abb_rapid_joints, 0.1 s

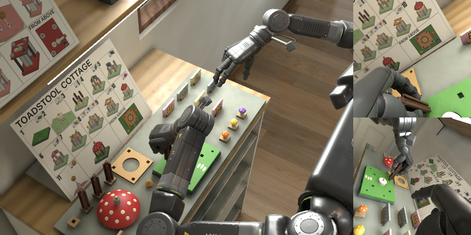R joints 51 73 -42 109 116 -57 -42, 431 -250 1036, 13 28 -95, 40 86 31, 96, tips 15 -12 123, 24 105 124, 6 106 125, -10 40 66, -21 39 60. L joints 70 23 -71 106 37 -98 76, 489 42 954, -3 0 -100, -99 -10 3, 13, tips 15 -30 124, 24 -58 126, 6 -58 126, -10 -43 57, -22 -42 51. Torso joints 311. Base. Camera 41 686 2014, 35 -55 -76, -84 -54 0
T_ROB_R: MoveAbsJ [51.0,73.0,-42.0,108.8,116.4,-57.1,-42.0], vmax, fine, tool0;
T_ROB_R: g_MoveTo 96.0;
T_ROB_R: Set_thumb [15.1,-12.3,123.0];
T_ROB_R: Set_index [23.7,105.4,124.3];
T_ROB_R: Set_middle [6.1,106.3,125.3];
T_ROB_R: Set_ring [-9.9,40.1,66.3];
T_ROB_R: Set_little [-21.1,39.1,60.0];
T_ROB_L: MoveAbsJ [69.6,22.7,-71.0,106.2,37.3,-98.4,76.3], vmax, fine, tool0;
T_ROB_L: g_MoveTo 12.6;
T_ROB_L: Set_thumb [15.3,-30.3,124.3];
T_ROB_L: Set_index [23.7,-57.8,125.8];
T_ROB_L: Set_middle [6.4,-58.0,125.5];
T_ROB_L: Set_ring [-10.1,-42.8,56.9];
T_ROB_L: Set_little [-22.0,-41.7,51.3];
Set_torso [310.7];
Set_base [0.0,0.0,0.0];

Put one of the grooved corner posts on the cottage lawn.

T_ROB_R: Set_thumb [14.9,-12.0,123.1];
T_ROB_R: Set_middle [5.4,106.3,125.3];
T_ROB_R: Set_ring [-10.0,40.3,66.2];
T_ROB_R: Set_little [-21.4,39.2,60.2];
T_ROB_L: MoveAbsJ [69.4,22.7,-71.2,106.1,37.0,-98.1,76.2], vmax, fine, tool0;
T_ROB_L: g_MoveTo 0.0;
T_ROB_L: Set_thumb [17.0,-38.6,122.2];
T_ROB_L: Set_index [22.6,-52.5,123.9];
T_ROB_L: Set_middle [6.3,-54.8,124.3];
T_ROB_L: Set_ring [-10.7,-42.4,56.5];
T_ROB_L: Set_little [-21.5,-41.4,51.5];
Set_base [0.1,0.0,0.0];
